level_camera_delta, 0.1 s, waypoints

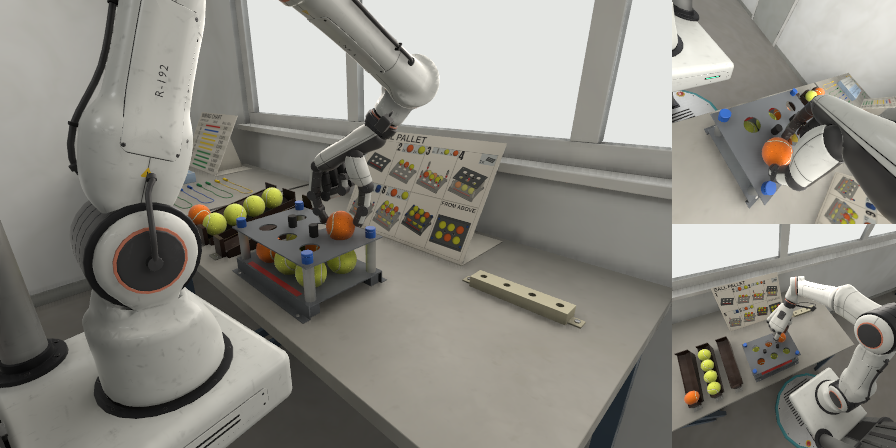R -3 281 754, 0 100 0, -93 0 38, 34, tips 21 28 176, 21 104 178, 9 64 89, -14 60 80, -31 59 72. Base. Camera 436, -2 37 93, 100 4 0

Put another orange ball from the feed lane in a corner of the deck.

R500500501500500500504t500497500i500503500m500499504r500499502l500499502 B500499500
